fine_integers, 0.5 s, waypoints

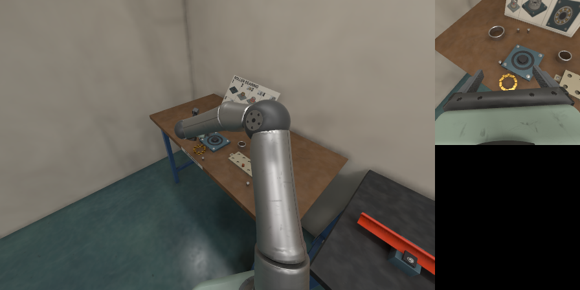R 726 106 154, 75 -28 -60, -40 -92 -6, 110. Base. Head -10 40. Camera 16 135 656, 75 -13 -64, -18 -98 0
72578,10639,15409,26407,-5864,13300,11000,0,0,0,-1764,6996

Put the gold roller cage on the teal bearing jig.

72783,12317,11361,26065,-5144,13255,11000,-1,1,3,-1769,6996
